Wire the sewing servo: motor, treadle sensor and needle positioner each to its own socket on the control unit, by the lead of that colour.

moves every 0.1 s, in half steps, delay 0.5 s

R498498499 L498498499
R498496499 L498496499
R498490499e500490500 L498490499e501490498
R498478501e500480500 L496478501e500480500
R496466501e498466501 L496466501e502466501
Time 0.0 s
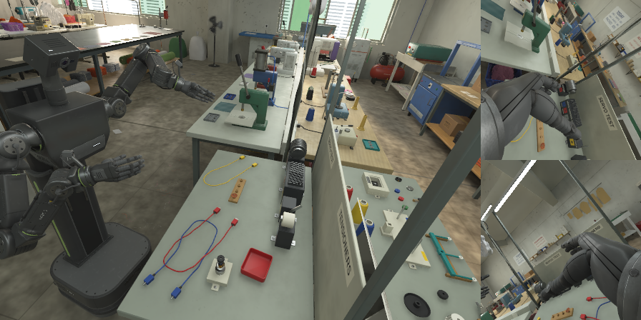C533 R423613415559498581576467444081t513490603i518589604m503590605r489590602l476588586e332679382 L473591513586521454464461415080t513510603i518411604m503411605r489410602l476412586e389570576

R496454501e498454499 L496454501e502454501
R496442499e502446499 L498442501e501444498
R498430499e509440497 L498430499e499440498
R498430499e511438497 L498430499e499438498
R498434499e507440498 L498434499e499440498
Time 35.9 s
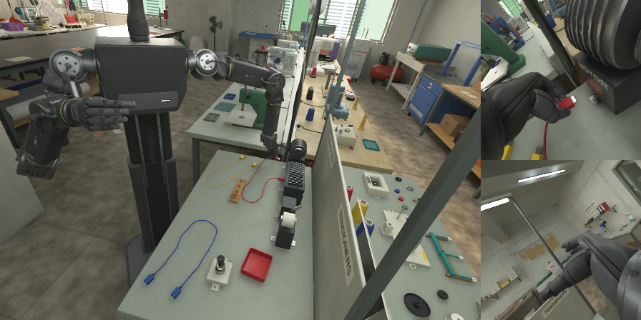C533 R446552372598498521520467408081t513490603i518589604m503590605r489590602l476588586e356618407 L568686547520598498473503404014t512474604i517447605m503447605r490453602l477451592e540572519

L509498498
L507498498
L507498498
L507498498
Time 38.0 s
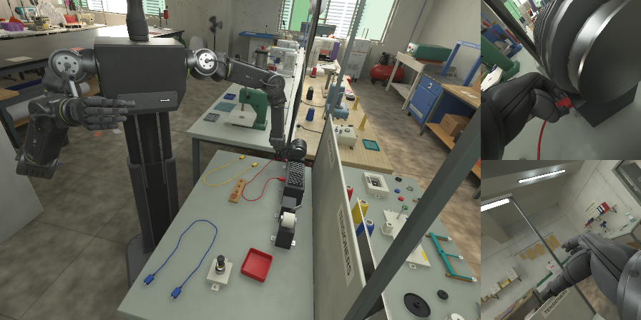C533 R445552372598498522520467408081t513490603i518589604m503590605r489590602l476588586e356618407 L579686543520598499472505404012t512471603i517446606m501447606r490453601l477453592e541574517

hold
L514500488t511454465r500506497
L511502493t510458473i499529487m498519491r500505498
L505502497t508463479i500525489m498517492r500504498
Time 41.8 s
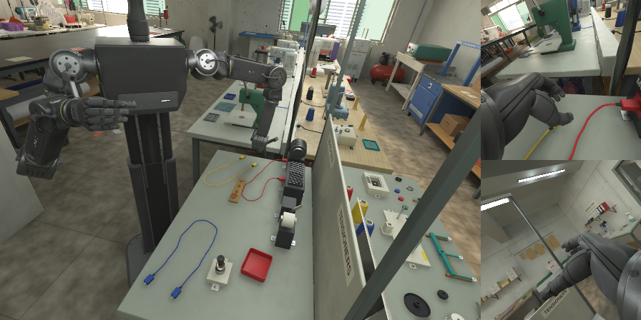C533 R446552372598498521520467408081t513490603i518589604m503590605r489590602l476588586e356618407 L546676541539590522538506408033t513483605i518438605m503438605r489438602l477436592e541568520

L482510497
hold
hold
hold
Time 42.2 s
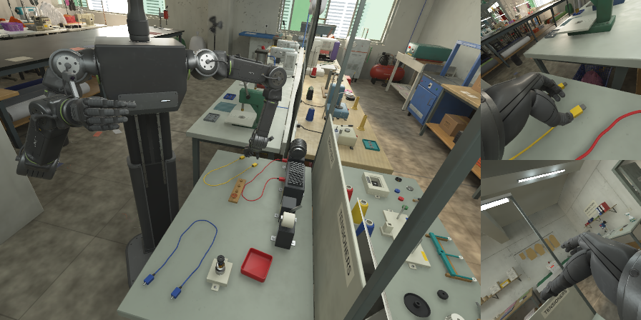C533 R446552372598498521520467408081t513490603i518589604m503590605r489590602l476588586e356618407 L534681538528594522565498424033t513483605i518438605m503438605r489438602l477436592e541568520

hold
L504516507496502507500
L512536516492504512500
L520554523490504514500
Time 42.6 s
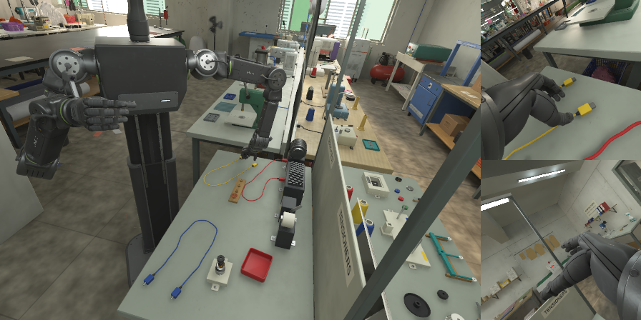C533 R446552372598498521520467408081t513490603i518589604m503590605r489590602l476588586e356618407 L531683537523595520571498430033t513483605i518438605m504438605r489438602l477436592e541569520

L526562525490504512500t500497500i500503500m500503500r500503500l500501500
L525562522493502508500t500495500i500505500m500505500r500505500l500504500
L520554518494502505500t500495500i500505500m500505500r500505500
L512536514497500503500t500495500i500505500m500505500r500505500l500504500
L506520508t500496500i500505500m500505500r500505500l500504500
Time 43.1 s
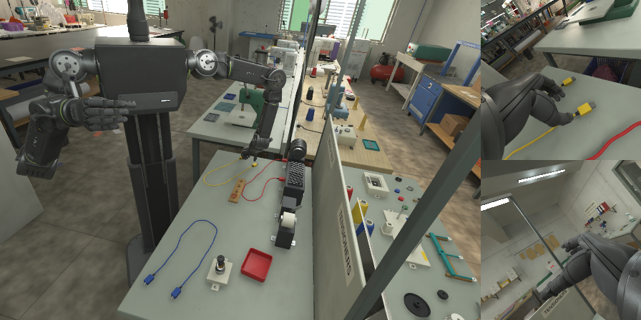C533 R446552372598498521520467408081t513490603i518589604m503590605r489590602l476588586e356618407 L532685538520596519571499430033t513483605i518438605m503438605r489438602l477436592e541571519

Lt500496500i500505500m500505500r500505500l500504500
Lt500496500i500505500m500505500r500505500l500505500
Lt500501500i500501500m500505500r500505500l500505500
Lt500492498i500504499m500501500r500504500l500506500
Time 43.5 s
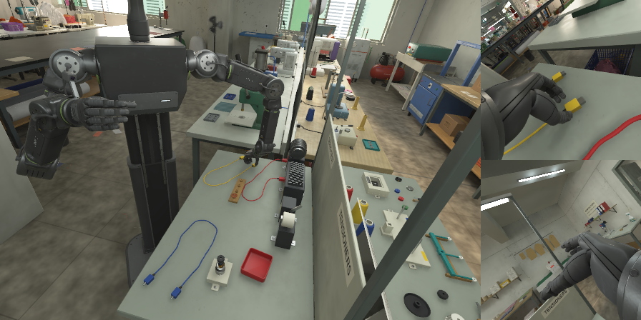C533 R446552372598498521520467408081t513490603i518589604m503590605r489590602l476588586e356618407 L536695541515598515570500429024t513479605i517442605m504442605r489442602l477439592e539579516

Lt501483494i500508497m500502498
Lt502477492i500511496m500503498
Lt502479492m500505498
Lt502480493i499512496m500506498r500501500l500501500
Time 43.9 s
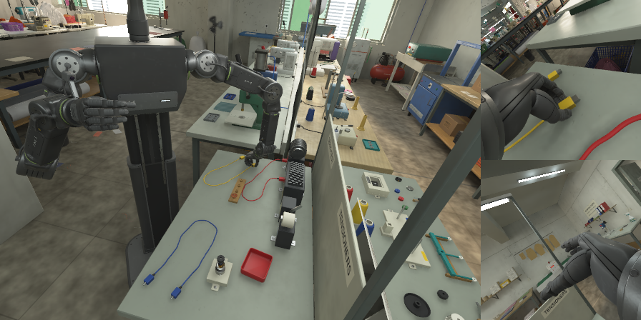C533 R446552372598498521520467408081t513490603i518589604m503590605r489590602l476588586e356618408 L536697542514598514570500429016t513476605i518447606m504447605r489448602l477444592e539582516

hold
hold
L501472498501502498500
L508444494499504496500
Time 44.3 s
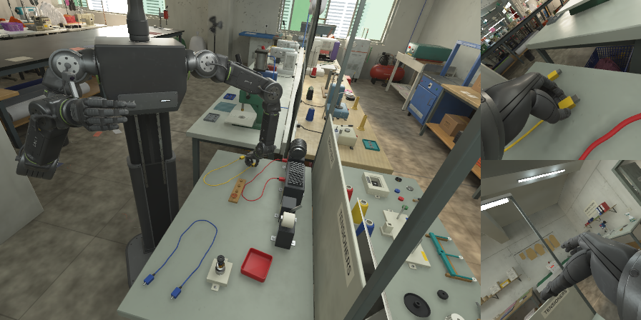C533 R446552372598498521520467408081t513490603i518589604m503590605r489590602l476588586e356618407 L537697542514598514570500429014t513474604i518447606m503447605r489452602l477450592e539582516

L527416479502514488500t502483494i499511496r500501500l500501500
L546408457502526478500t502485495i500510497m500505499
L556420425504540472500t502483494i500511496m500506498
L554438395505548470500t502480493i500512496
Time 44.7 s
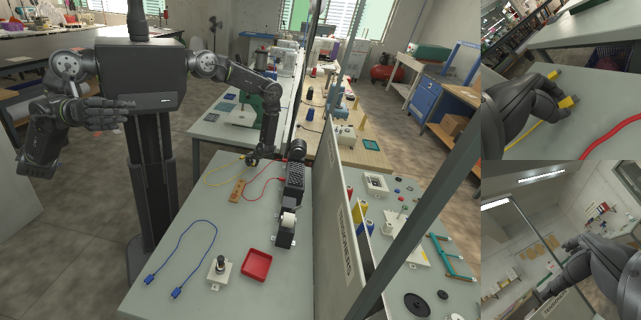C533 R446552372598498521520467408081t513490603i518589604m503590605r489590602l476588586e356618407 L537697542514598514570500429014t512474604i518447606m503447605r489453602l477451592e539582516

L537460369506554473500i499513496m501507498r500501500
L518474355504554478500
L497488349505552485500t502479492l500501500e509536455
L483494347505550491500
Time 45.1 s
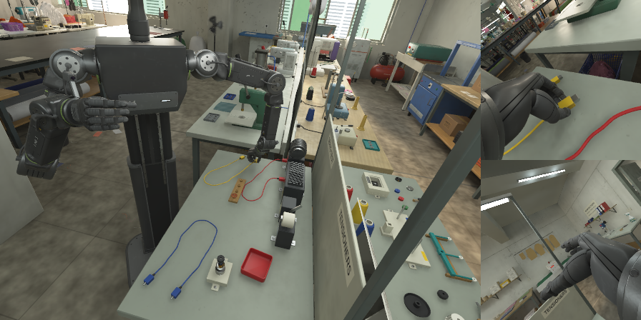C533 R446552372598498521520467408081t513490603i518589604m503590605r489590602l476588586e356618407 L540687540519597514566498425014t513474604i517447606m503447605r489453602l477452592e541571519

L471500347505548497500
L463504351506544502500
L457510351507542506500e501556406
L454514355507540511500t501485496i499511497m500506498r500502499e502546384
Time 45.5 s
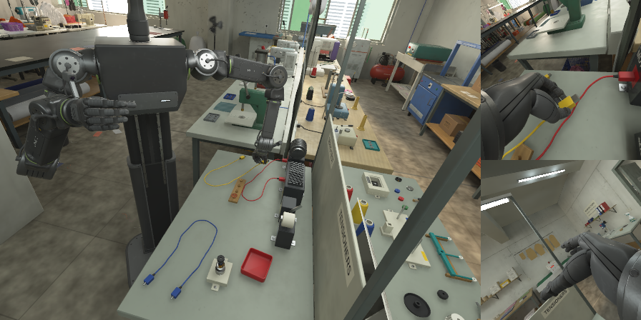C533 R446552372598498521520467408081t513490603i518589604m503590605r489590602l476588586e356618407 L547679522535593509543493410014t513473604i518447606m504447606r489453603l477452592e542568518

L454516355506540514500e499532364
L458518354506538516500t501484495e492524353
L464518356505538518500m500507498r500502500l500501500e485510349
L475520361504536520500e476506357
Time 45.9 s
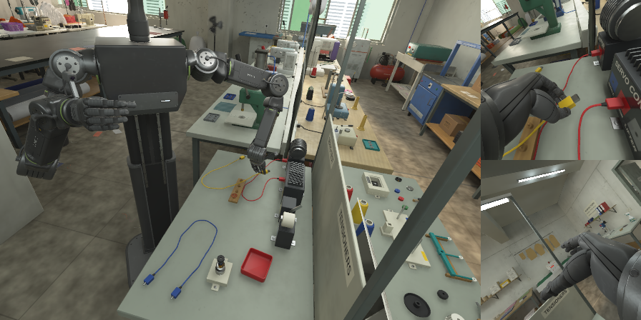C533 R446552372598498521520467408081t513490603i518589604m503590605r489590602l476588586e356618407 L544679498538592502517495402013t513473604i518447606m504447606r489453603l477453592e543576509

L496520382503530518500
L512518410502522513500
L517512444t502482494i500512496
Lt502483494
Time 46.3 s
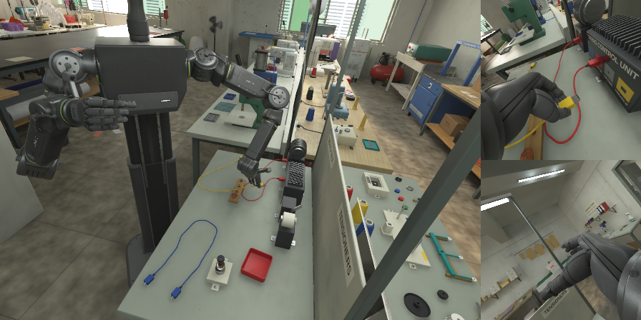C533 R446552372598498521520467408081t513490603i518589604m503590605r489590602l476588586e356618408 L537682475532595498496499400014t513474605i517448606m504447606r489454602l477453592e543583490

hold
hold
hold
hold
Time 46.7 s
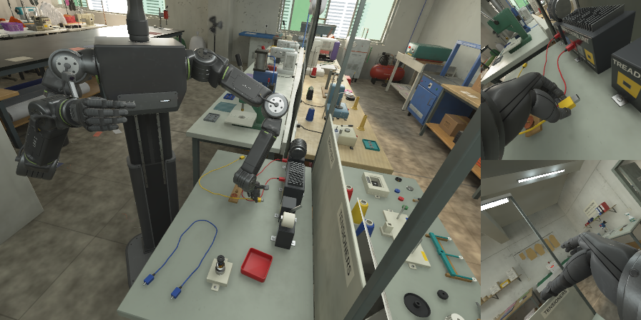C533 R446552371598498521520467408081t513490603i518589604m503590605r489590602l476588586e356618408 L535686455522598496479500402014t513474605i517447606m503448606r489454603l477454592e539584471

L518498495502504501500
L540498491504506501500
L558498486506506500500
L565498486506506500500
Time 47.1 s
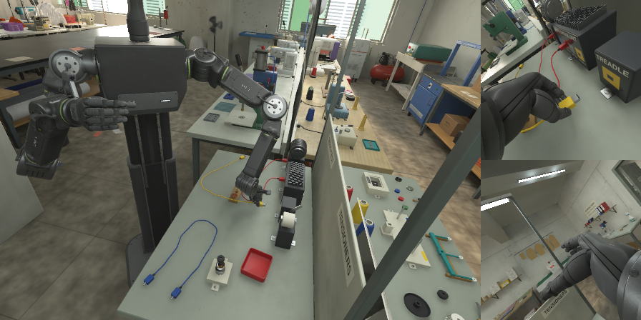C533 R446552372598498521520467408081t513490603i518589604m503590605r489590602l476588586e355618408 L536686451520598495477500403014t513474605i518448606m503448606r489454603l477454592e538584469

L558498486
L549498490
L536498492502502501500
L526498495
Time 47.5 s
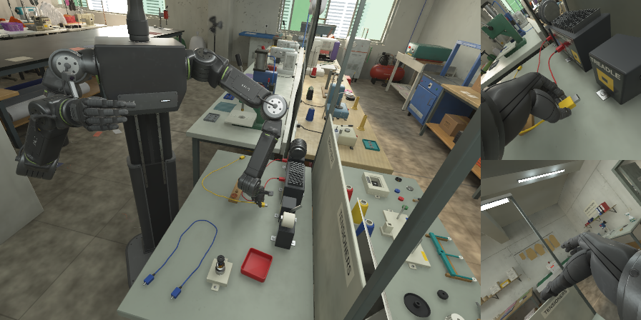C533 R446552372598498521520467408081t513490603i518589604m503590605r489590602l476588586e355618408 L540686450520598496475501403014t513474605i518448606m503448606r489454603l477454592e538584469

L516498496
L511498499
L509498498
L509498498
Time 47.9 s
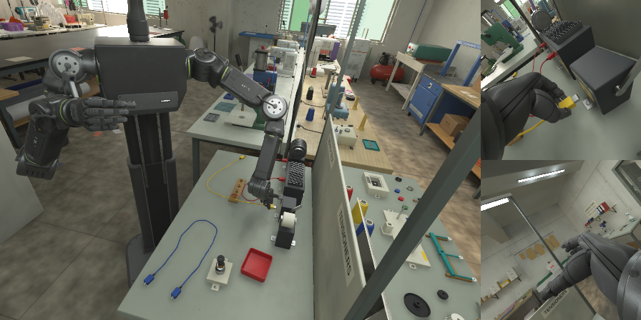C533 R446552372598498521520467408081t513490603i518589604m503590605r489590602l476588586e355618408 L549687448519598498473503404014t513474605i518448606m503448606r489454603l477454592e538584468

L509498498
L507498498
hold
Lt501481494m500507497
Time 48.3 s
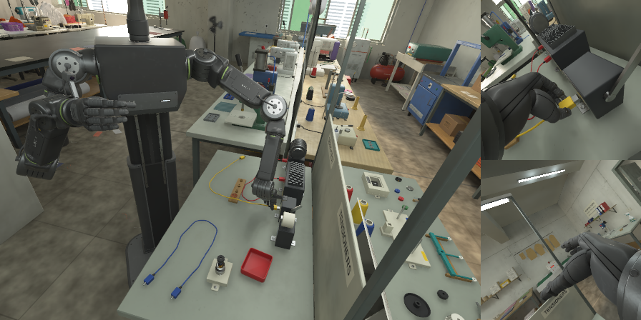C533 R446552372598498521520467408081t513490603i518589604m503590605r489590602l476588586e355618408 L552686448519598499472504404014t513474605i518448606m503448606r489454603l477454592e538584467

Lt502479493i499514496
L502500499t502477492i499515495m501508497
Ll500501500
Lt502477491r500502499
